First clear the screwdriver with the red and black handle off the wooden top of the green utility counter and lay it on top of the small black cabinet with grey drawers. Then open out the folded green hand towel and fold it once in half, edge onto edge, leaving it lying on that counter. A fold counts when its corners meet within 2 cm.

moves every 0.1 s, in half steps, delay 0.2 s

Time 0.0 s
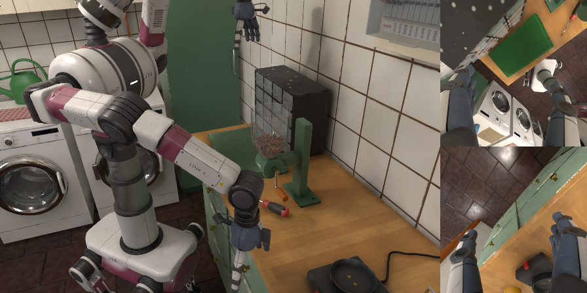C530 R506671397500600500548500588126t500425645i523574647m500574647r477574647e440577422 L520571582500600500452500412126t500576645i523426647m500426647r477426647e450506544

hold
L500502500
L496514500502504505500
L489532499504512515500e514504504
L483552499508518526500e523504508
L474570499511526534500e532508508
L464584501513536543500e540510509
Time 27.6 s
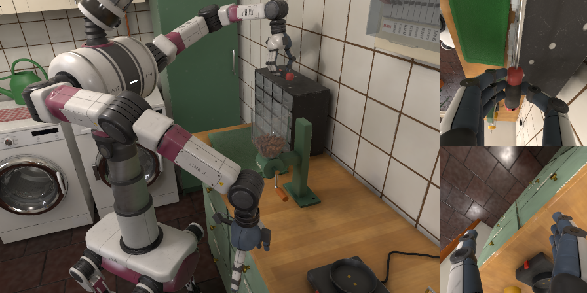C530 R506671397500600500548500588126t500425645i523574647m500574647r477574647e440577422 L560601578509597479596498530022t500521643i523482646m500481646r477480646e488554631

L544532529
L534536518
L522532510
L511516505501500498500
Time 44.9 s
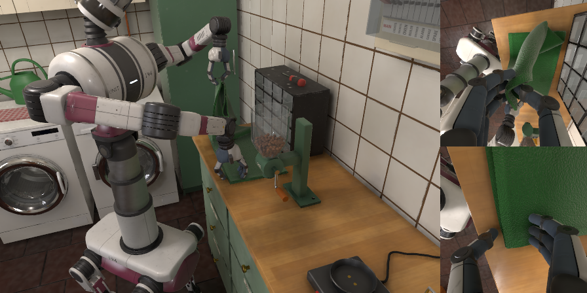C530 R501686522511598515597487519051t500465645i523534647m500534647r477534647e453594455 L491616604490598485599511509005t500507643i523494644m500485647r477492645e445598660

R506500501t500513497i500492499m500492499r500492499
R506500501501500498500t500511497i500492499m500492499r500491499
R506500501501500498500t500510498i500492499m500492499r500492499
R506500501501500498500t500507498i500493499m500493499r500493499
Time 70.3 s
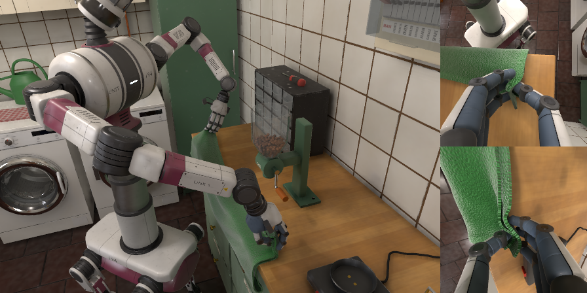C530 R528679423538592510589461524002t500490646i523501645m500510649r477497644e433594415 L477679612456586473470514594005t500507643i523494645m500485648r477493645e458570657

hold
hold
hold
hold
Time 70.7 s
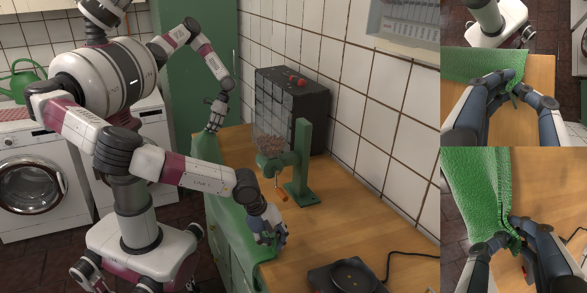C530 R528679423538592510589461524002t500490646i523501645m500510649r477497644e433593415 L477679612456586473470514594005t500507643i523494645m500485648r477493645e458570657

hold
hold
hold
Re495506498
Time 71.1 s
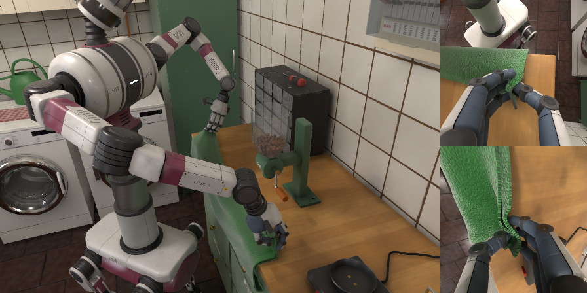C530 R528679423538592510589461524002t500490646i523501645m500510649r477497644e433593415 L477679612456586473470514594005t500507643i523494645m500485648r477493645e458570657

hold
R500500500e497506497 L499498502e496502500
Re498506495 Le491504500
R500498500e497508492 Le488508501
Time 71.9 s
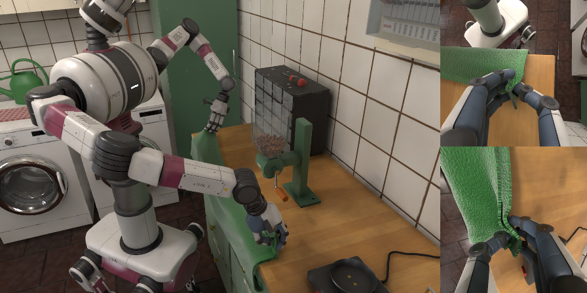C530 R528678423538592510589461524002t500490646i523501645m500510649r477497644e432596414 L477678612456586473470514594005t500507643i523494645m500485648r477493645e455571657

Re496512489 Le480516500
Re495514487 L500498500e480518500
R502496501e495514487 Le478518499
Re496516485 Le479518497
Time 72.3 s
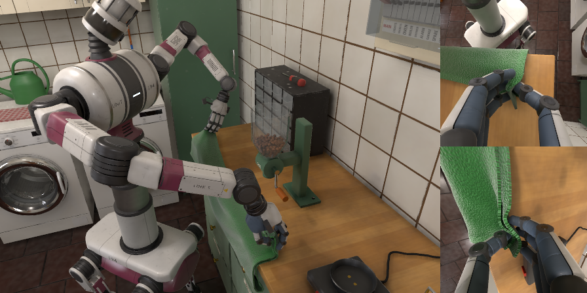C530 R528679423538592510589461524002t500490646i523501645m500510649r477497644e431599411 L477678612456586473470514594005t500507643i523494645m500485648r477493645e451576657

Re497516483 Le480518495
Re497516483 Le481518493
Re497516483 Le482516492
Re498514481 Le483514490
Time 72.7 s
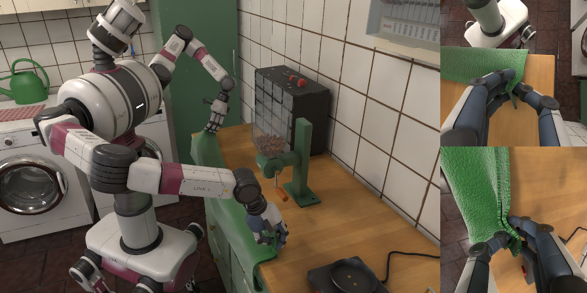C530 R528678423538592510589461524002t500490646i523501645m500510649r477497644e431602407 L477678612456586473470514594005t500507643i523494645m500485648r477493645e446580656

Re498516481 Le482514487
Re498518479 Le482514485
Re498518479 Le484512482
Re499518478 Le485510480
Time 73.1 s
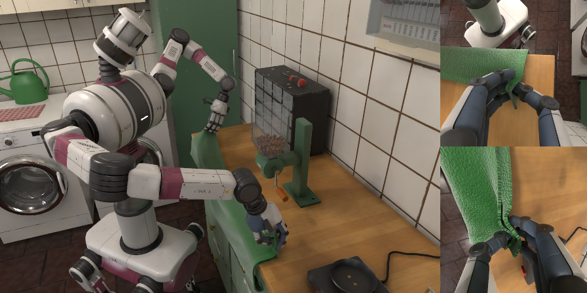C530 R528678423538592510589461524002t500490646i523501645m500510649r477497644e430606403 L477678612456586473470514594005t500507643i523494645m500485648r477493645e443583654

Re501518478 Le486510478
R500500500e502516481 L500502500e488508479
Re500514485 Le490508482
R501500498e501512487 Le493506486
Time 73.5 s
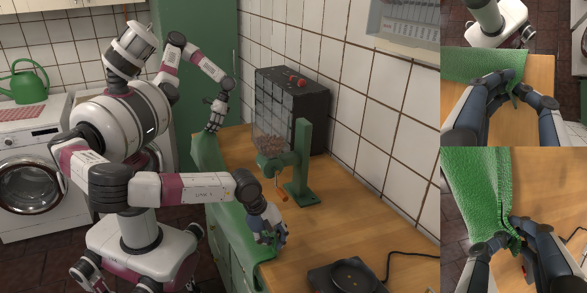C530 R528678423538592510589461524002t500490646i523501645m500510649r477497644e430610399 L477678612456586473470514594005t500507643i523494645m500485648r477493645e440585649

R500502500e502510490 Le495504487
R502504501e502510492 Le497504488
Re502508495
R501502498
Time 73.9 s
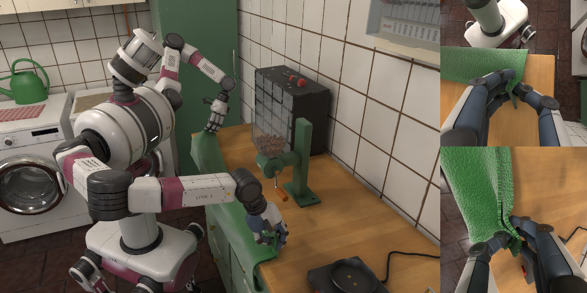C530 R528678423538592510589461524002t500490646i523501645m500510649r477497644e431612397 L477678612456586473470514594005t500507643i523494645m500485648r477493645e438586646

hold
hold
hold
hold
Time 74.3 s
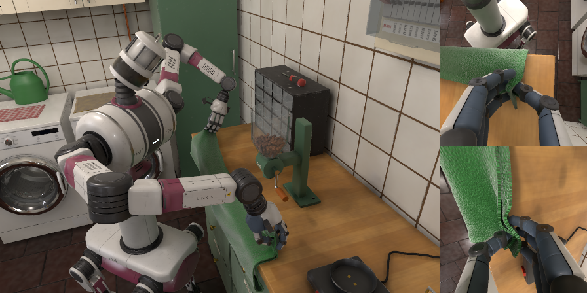C530 R528678423538592510589461524002t500490646i523501645m500510649r477497644e431612396 L477678612456586473470515594005t500507643i523494645m500485648r477493645e438586646

hold
hold
R515502505502500501500 L514502504505500494500
R532504508504500502500 L528504511510500487500
R547508513505502502500 L545506516514500480500
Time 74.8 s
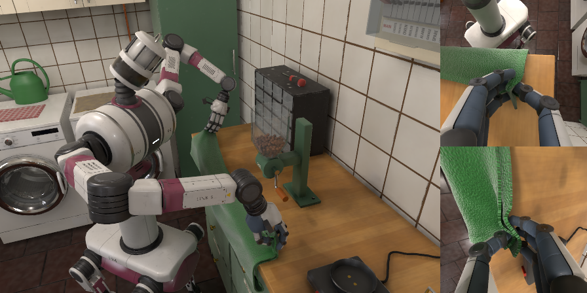C530 R528679423538592510589461524002t500490646i523501645m500510649r477497644e432613397 L477679612457586473470514594005t500507643i523494645m500485648r477493645e438586646

R559508516507502503500 L556506521516500474500r500504499
R565510517508502502500 L561508521518500471500
R563510516509504500500 L559510520517500473500
R558510513507504499500 L556508517515500476500i500503499
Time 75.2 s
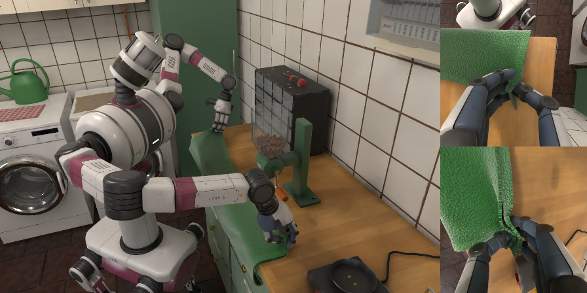C530 R539680426535592515590462522002t500490646i523501645m500510649r477497644e442617405 L487680616471594483472509596005t500507643i523494645m500485648r477492645e438585646

R554510512508504497500 L552508515514498478500
R551512513508504497500 L550510516513498477500
R550512512507504494500 L548510515512500479500
R546510510505504494500 L543510513510500483500
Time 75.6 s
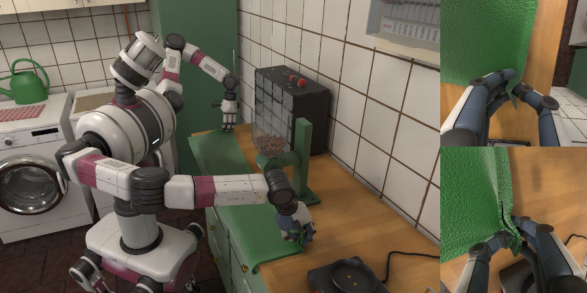C530 R551682429536591520590460517002t500490646i523501645m500510649r477497644e452623416 L499682619487599493473503596005t500508643i523495644m500485648r477492646e441586646

R538510509504504495500 L534508511508500486500
R522506506503502497500 L521504507506500492500
hold
hold
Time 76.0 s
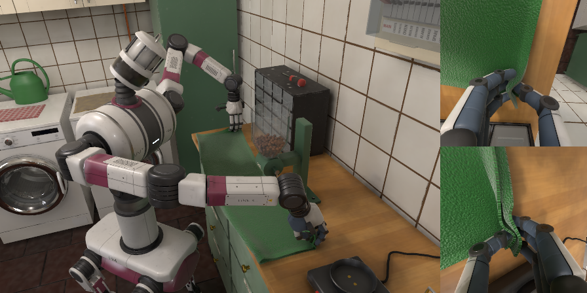C530 R560684431539589523590457513002t500490645i523501645m500510649r477497644e458627426 L508684622499600499473500596005t500508643i523495644m500485648r477493646e444586646

hold
hold
hold
hold
R503500497501500498500 L499500506501500498500
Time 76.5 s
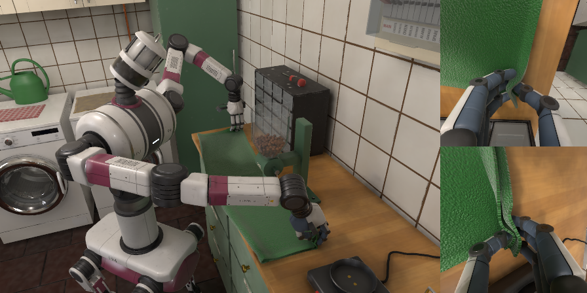C530 R560684431540589523589457513002t500490645i523501645m500510649r477497644e458627426 L508684622500600500473500596005t500508643i523495644m500485648r477493645e444586646

R504498495 L499502511
R504500495503500497500 L500502513
R506500496503500497500 L500500513
hold
R501500498502500501500 L498500504
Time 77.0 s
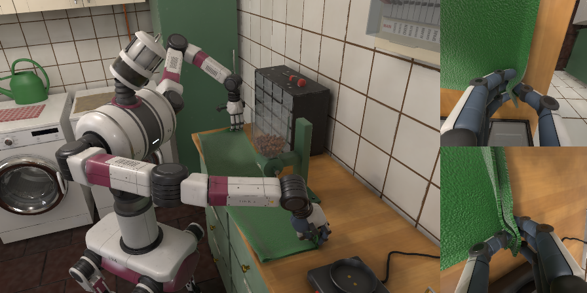C530 R560684431541588524589456512002t500490645i523501645m500510649r477497644e458628426 L508684624500600500473500596005t500508643i523495644m500485648r477492646e443586646

R501500498t500511494i500500499m500489495r500502500 L498500504t500494497i500500501m500510497r500503499
R503498497501500498500t500504498i500504501m500495497r500508502 L499500506t500502500i500495501m500505498r500497500
R505496498502500496500t500495499i500512501m500503497r500516502 L498498508500500500500t500507502i500492502m500502499r500495501
R505496498502500496500t500498499i500507501m500499497r500512502 Lt500508502i500492502m500502499r500494501
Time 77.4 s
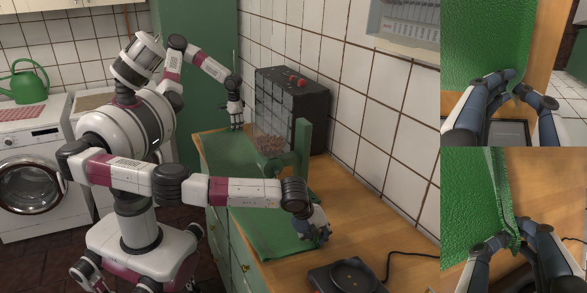C530 R561684431541588525589455512002t500490645i523502645m500511649r477498644e459628428 L508684625500600500473500596006t500508643i523494645m500484648r477492646e442586646

R504496500t500491500i500513501m500506498r500514501 L498498505t500510501i500492501m500500498r500493500
R505496502501500498500t500494500i500505501m500503499r500506501 L498500504t500506500i500495500m500499499r500496500
R506496501502500496500t500489499i500508500m500509499r500509500 L498498504t500506500i500494500m500495500r500495500
R504496500t500495500i500503500m500504500r500504500 L498498504i500496500
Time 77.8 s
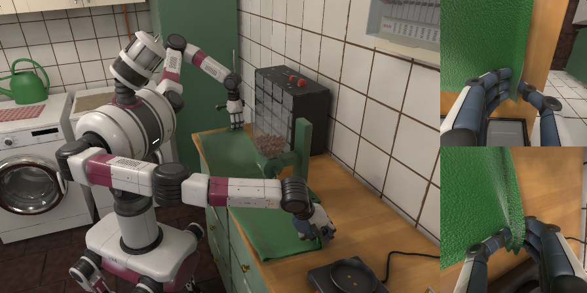C530 R562683431543587526588453511011t500485645i523514647m500513646r477513646e459628429 L508684626501600500473500596014t500517645i523485647m500485646r477485646e441586646

R504496500501500498500t500494500i500507500m500507501r500507500 L499498506t500505500i500494500m500494500r500494500
R505494502502500496500r500505500 L499498506498500499500i500497500m500496500r500496500
R506494501t500494500i500507500m500506501r500507500 Lt500506500i500494500m500494500r500494500
R505494498501498498500t500496500i500504500m500504500r500504500 L498498504t500504500i500497500m500496500r500497500
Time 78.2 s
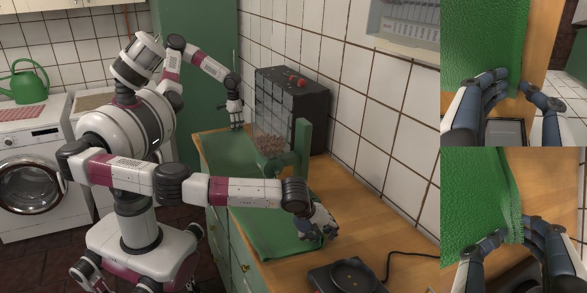C530 R563682431544585527587451511024t500478645i523520647m500520646r477520647e459628429 L508683627501600500474500596024t500521645i523480647m500480647r477480647e440586646

R500496500495492498500t500489500i500511500m500511500r500511500 Lt500506500i500494500m500494500r500494500
R495496502486484498500t500488500i500512500m500512500r500512500 L499498502t500504500i500497500m500497500r500497500
R490492498479478497500 Lt500506500i500494500m500494500r500494500
R490490498476474495500e488488473 L500498500t500504500i500497500m500497500r500497500
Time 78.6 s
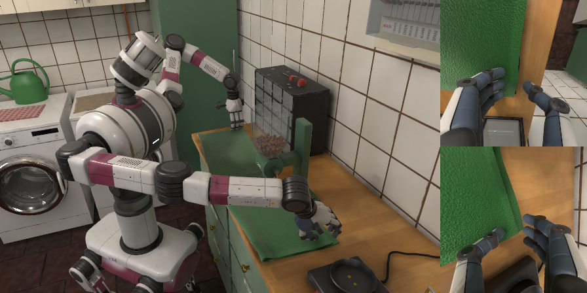C530 R564680431545585527585450515039t500471645i523528647m500528647r477528647e459628429 L508683628501600499474501596034t500527645i523475647m500474647r477475647e439586646

R488490497474472495500e486486469 Lt500506500i500494500m500494500r500494500
R488492497476472495500 L501498498t500503500i500497500m500497500r500497500
R490490498476472495500 L500496500t500506500i500493500m500494500r500493500
R489492499476472495500 Lt500505500i500495500r500495500
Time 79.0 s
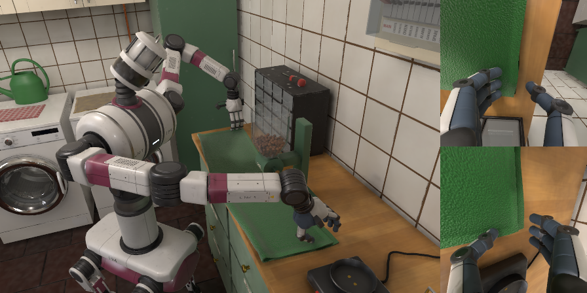C530 R562679430543588520578452540054t500463645i523536647m500535647r477536647e457624424 L508683628501600499474501596045t500532645i523470647m500469647r477470647e439586646

R492498498478472499500 Lm500496500
R494500499479470502500
R497500501481468502500
R498502504481466502500 L500500500498500499500
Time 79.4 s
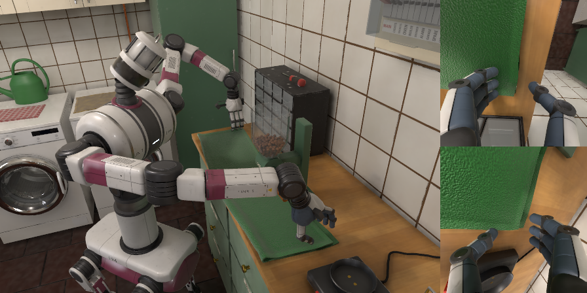C530 R560678430542590514568458560055t500463645i523536647m500535647r477536647e456622422 L507682628501600499474501596053t500536645i523465647m500465647r477465647e439586646

R497506501483466503500
R497504501484468501500
R497504501484468501500
R497502501481468502500
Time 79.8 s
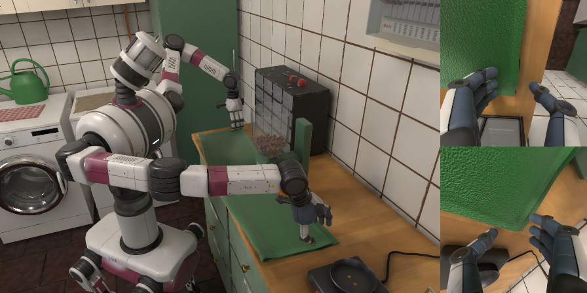C530 R559678430537592512549470582055t500463645i523536647m500535647r477536647e458622427 L507682628501600498474502596055t500537645i523464647m500464647r477464647e439586646

R497504503483468503500
R499504502483468503500
R497504501483468503500
R499502502484472501500
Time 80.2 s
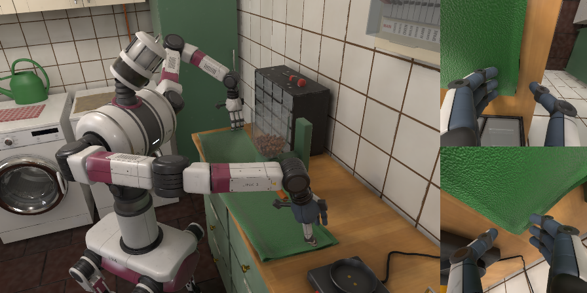C530 R558679430533594508529482594055t500463645i523536647m500535647r477536647e460623431 L507682628501600498474502596055t500537645i523464647m500464647r477464647e439586646

R498502499488478501500
R498502499493484501500
R499502502496492500500
hold
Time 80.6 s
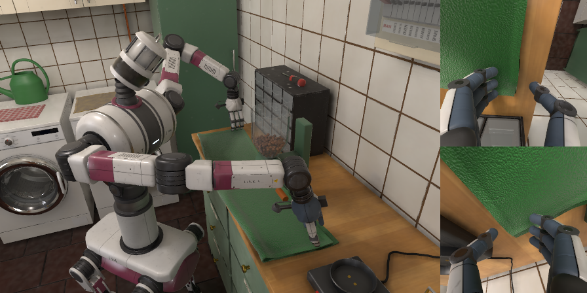C530 R558679430531595505512491599055t500463645i523536647m500535647r477536647e461623433 L507682628501600498474502596055t500537645i523464647m500464647r477464647e439586646

hold
hold
R502506496503504499500 L504504491
R502514492505506498500 L507508484497500501500
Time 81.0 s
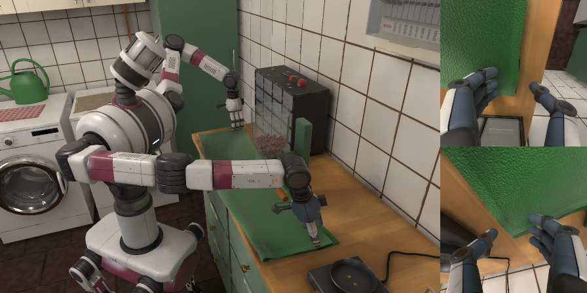C530 R558680430530595504508493599055t500463645i523536647m500535647r477536647e461622433 L507682628501600498474502596055t500537645i523464647m500464647r477464647e439586646

R502520490508508497500 L511512481
R502522492508508497500 L511514485497500501500
R501522494 L506516492
R502520496 L502514496498500499500e512500499
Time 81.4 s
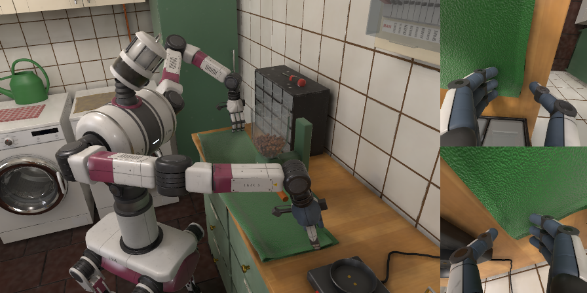C530 R558683429532594507512489599055t500463645i523536647m500535647r477536647e460625431 L509684625501600497474503596055t500537645i523464647m500464647r477464647e442588647

L501510498
R500504500 L501504498t500499500
R501504503503500499500t500504500i500497500m500498500r500498500 L502502496t500495500i500502500m500502500r500502500
R502504505t500503500m500496500r500497500 L502502495t500496500i500503500m500503500r500503500
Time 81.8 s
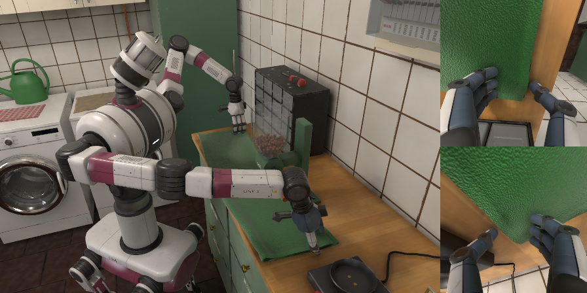C530 R558686428533594507513488598055t500463645i523536647m500535647r477536647e460626431 L510686624501600496474504596055t500537645i523464647m500464647r477465647e444588646

R501502507503500499500t500505500i500495500m500495500r500495500 L503502493t500496500i500505500m500505500r500505500
R501502507504500500500i500498500m500498500r500498500 L502502495498500499500t500495499i500503500m500503500r500503500
R501502507t500509498i500495499m500496499r500495499 L501502494t500489497i500506499m500506499r500505499
R501502507503500499500t500514497i500493499m500493499r500492499 L501502494t500484496i500508499m500507499r500507499
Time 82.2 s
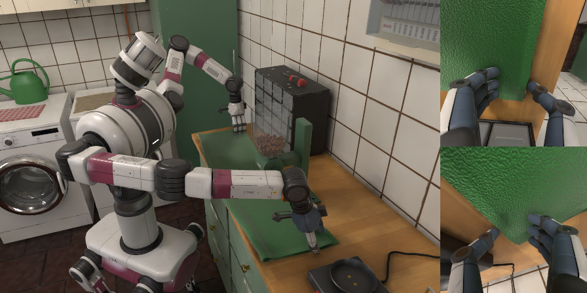C530 R558686430533594510513485598048t500466645i523532646m500532647r477533647e460627431 L510686623501600496474504596048t500533645i523468647m500468646r477469646e444588647

R502500505503500499500t500514497i500493499m500492499r500492499 L503502493m500507499r500507499
R502500505504500500500t500512497i500493499m500492499r500493499 L502502495t500489498i500507499m500507499r500507499
R501502507504500500500t500509498i500492499m500493499r500493499 L502502495497500501500t500492498i500506499m500507499r500507499
R501502507t500507499i500493499m500494499r500494499 L502502495t500494499i500506499m500506499r500506499
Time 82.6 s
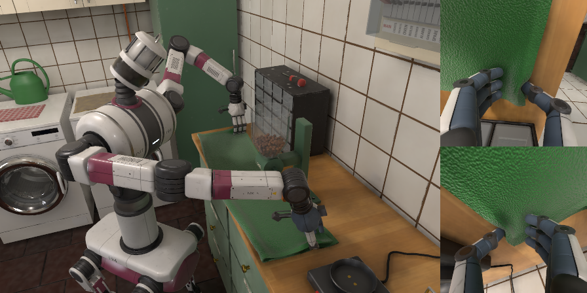C530 R559686431533593512514482597029t500478642i523526645m500525646r477525646e460627431 L510686621501600495474505596027t500520642i523475646m500475646r477475645e445588647

R502500505503500499500t500506499i500494499m500495499r500495499 L502502495t500495499i500506499m500506499r500506499
R502500505504500500500t500505500i500494500m500495500r500495500 L501502494t500496500i500505500m500505500r500505500
R502500505t500504500i500494500m500495500r500496500 L501500494t500496500i500505500m500505500r500504500
R502498505t500504500i500495500m500496500r500496500 L502498495t500496500i500504500m500504500r500504500
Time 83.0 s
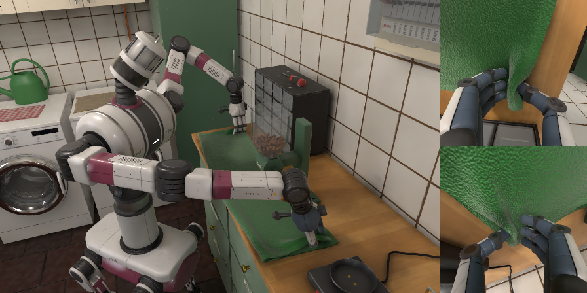C530 R559686432534593515514480597015t500486641i523520645m500519645r477519645e460627431 L511687620501600494474506596014t500513641i523481645m500481645r477481644e445589647

R500496504t500504499i500495499m500496499r500496499e497504492 L502498495t500496500i500504500m500504500r500504500
R500496504t500504499i500495499m500496499r500496499e497504492 L502498495t500495499i500504499m500504499r500504500
Rt500504499i500496500m500496499r500496500e497500497 Li500504500m500504500r500504500
Lt500495499i500504500m500505500r500504500
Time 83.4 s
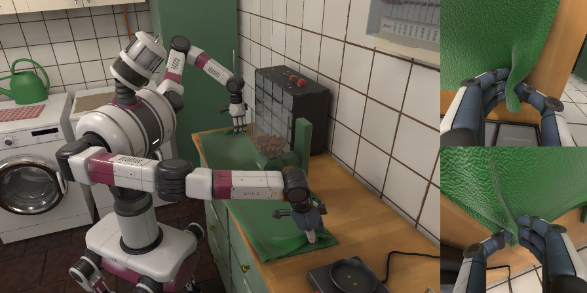C530 R559686433533593516514479597006t500490641i523514644m500514645r477514644e460628431 L511686619501600494474506596008t500510641i523485645m500485645r477486645e446589647

R501500503t500504499i500497500m500496500r500497500
R500498500i500497500 L498498499t500495499i500504500m500505499r500504500
R495486498t500504499m500495500r500498500 L492486498t500495498i500504499m500506498r500504499
R486470496t500505499i500497500m500495499r500498500 L486472496t500494498r500504499
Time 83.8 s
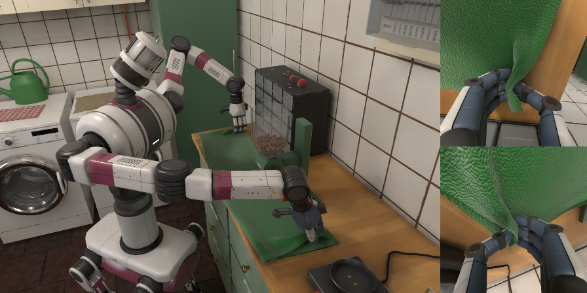C530 R559685434534593516514479597004t500491641i523511645m500513645r477511644e460628431 L511686618501600494474506596003t500508641i523489645m500486646r477489645e446589647

R482464496m500494499r500498500 L485464495i500503499m500507498r500504499
R485468495t500506498i500497499m500494498r500497499 L486468496
R493482497t500506498m500493498 L492480498t500494498
Rt500507498 Li500502500m500508498r500503499
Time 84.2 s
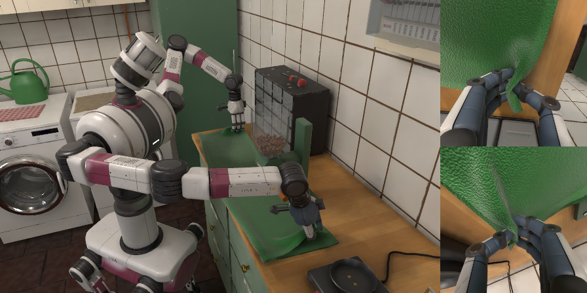C530 R557680433534593515514479597003t500492642i523509645m500513646r477509644e458624426 L509681618501600494474506596002t500507641i523492644m500486646r477491645e442587646

Ri500498500r500498500
R500500500t500507497m500492498 Lr500503499
Ri500497500r500498500 Lt500493497i500502499m500509497
Rt500507497i500497499m500491497r500497500 Lr500503499
Ri500497499 L505506498i500502499
Rt500508497i500497499m500491497 L512514497503500499500r500503499
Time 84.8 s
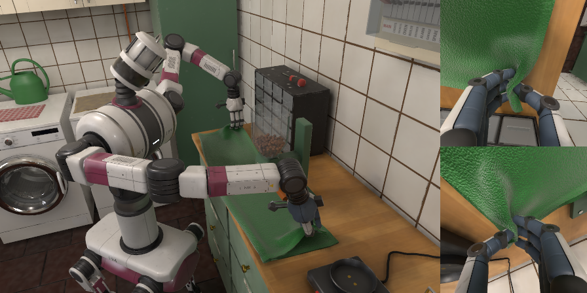C530 R556678433534593516514479597003t500493642i523507645m500513647r477507644e457622424 L508679618501600494474506596002t500507642i523493644m500487647r477492645e440586645

Rr500498499 L516522499
Ri500497499m500490497r500498499 L516524503504500500500
Rt500508496 L510516507t500496498i500500501m500507498r500501500
Ri500497499 L504508511t500502501i500496501m500503499r500497501
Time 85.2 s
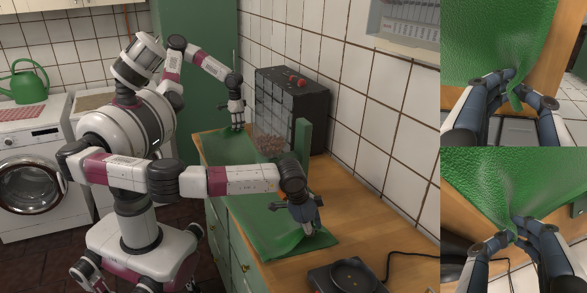C530 R556678433534593516514479597003t500493643i523507645m500513647r477506645e457622424 L510682617501600495474505596002t500506642i523494644m500487647r477493645e445587646

Rr500498499 L499502511502500501500t500512503i500489502m500496500r500490502
L498500508t500509503i500493502m500500499r500494502
Ri500497499 L498500505t500516502i500489501m500492500r500489501
L498500505t500505501i500497500m500498500r500497500
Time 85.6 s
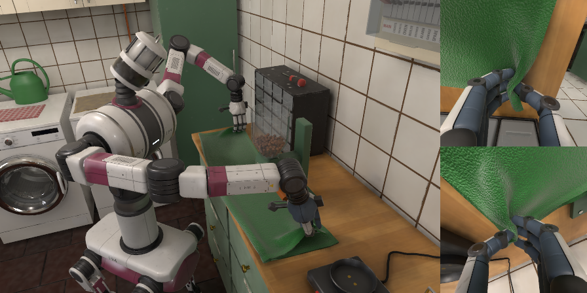C530 R556678433534593516514479597002t500493643i523506645m500513647r477506645e457622424 L511683619501600497474503596008t500512644i523488646m500486647r477488646e445588646

L497498507503500499500t500510500i500491500m500491500r500491500
L498498508t500502500i500498500m500498500r500498500
Rt500509496 L498500505t500508500i500491500m500492500r500491500
L498500505t500502500i500498500m500498500r500498500
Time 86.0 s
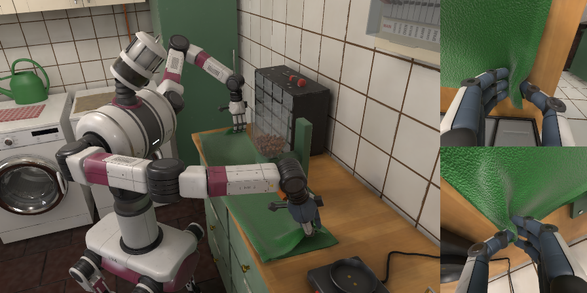C530 R556678433534593516514479597002t500493643i523506645m500513647r477506645e457622424 L511683621501600498474502596024t500522645i523480646m500480646r477480647e444587646

L498500505502500501500t500508500i500491500m500492500r500491500
L498498508t500502500i500498500m500498500r500498500
L498500508t500509500i500492500m500491500r500492500
L499500506t500502500i500499500m500498500r500499500
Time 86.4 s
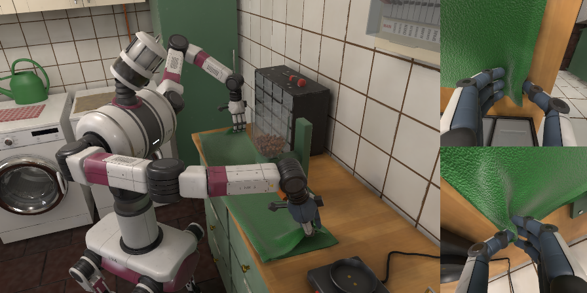C530 R556678433534593516514479597002t500493643i523506645m500513647r477506645e457622424 L510683622501600499474501596035t500527645i523474647m500474647r477474647e444587646

Rr500497499 L499498506502500501500t500509500i500492500m500491500r500492500
L498498505m500494500
L498500504i500494500
L499500502
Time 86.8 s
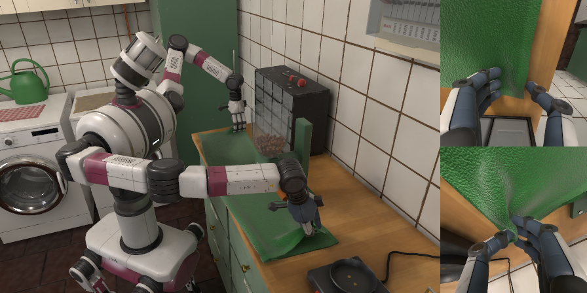C530 R556678433534593516514479597002t500493643i523506645m500513647r477506645e457622424 L510683623500600500474500596047t500533645i523469647m500468647r477468647e443586646

hold
Lr500499500
hold
L502506501498500499500
L502512501496500500500
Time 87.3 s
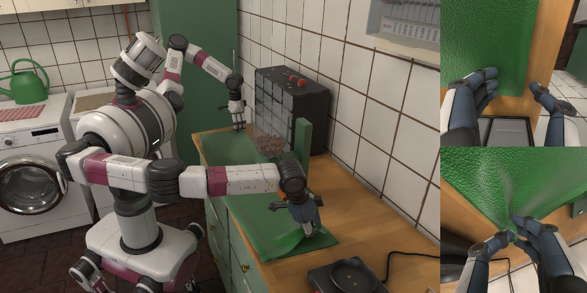C530 R556678433534593516514479597002t500493643i523506645m500513647r477505645e457622424 L510683624500600500474500596055t500537645i523464647m500465647r477465647e443586646

L502516501
L500516500
L501510498
Lt500498500i500502500m500502500r500502500
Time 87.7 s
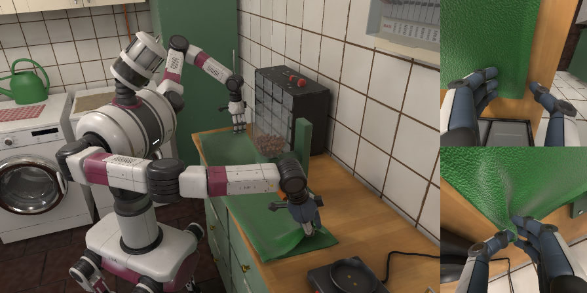C530 R556678433534593516514479597002t500493643i523506645m500513647r477505645e457622424 L510686624500600498474502596055t500537645i523464647m500464647r477464647e444588646

L501502498t500496499
L502502496t500498500
L502502495t500498500
L502502492t500494499i500503500m500503500r500503500
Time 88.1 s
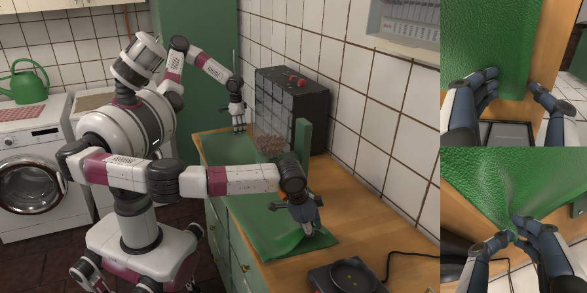C530 R556678433534593516514479597002t500493643i523506645m500513647r477505645e457622424 L510686623500600498474502596051t500535645i523466647m500466647r477466647e445588647

L502502492t500495500i500505500m500505500r500505500
L502502495t500495500i500505500m500505500r500505500
L502502495498500499500t500495500i500505500m500505500r500505500
L502502495t500495500i500505500m500505500r500505500
